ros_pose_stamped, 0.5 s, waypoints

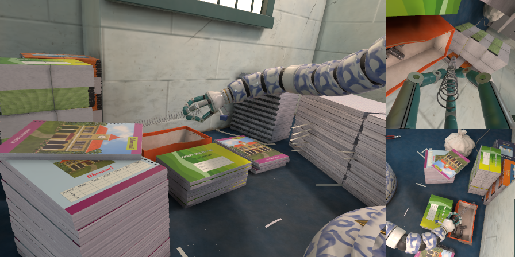R 872 -84 220, 43 78 -45, 18 42 89, 18, tips 0 -17 145, 15 9 146, -13 8 144. Camera 140 490 480, 72 -61 -33, -61 -78 9
pose: {position: {x: 0.8715, y: -0.0843, z: 0.2197}, orientation: {x: 0.196, y: 0.829, z: 0.504, w: 0.143}}
gripper: {position: 0.0177}
thumb: {thumb_x: 0.0000, thumb_y: -0.0175, thumb_z: 0.1448}
index: {index_x: 0.0154, index_y: 0.0090, index_z: 0.1455}
middle: {middle_x: -0.0128, middle_y: 0.0082, middle_z: 0.1444}

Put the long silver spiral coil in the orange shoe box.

pose: {position: {x: 0.8831, y: -0.0894, z: 0.2145}, orientation: {x: 0.248, y: 0.819, z: 0.505, w: 0.110}}
gripper: {position: 0.0026}
thumb: {thumb_x: 0.0010, thumb_y: -0.0077, thumb_z: 0.1406}
index: {index_x: 0.0032, index_y: 0.0008, index_z: 0.1385}
middle: {middle_x: -0.0021, middle_y: 0.0020, middle_z: 0.1384}
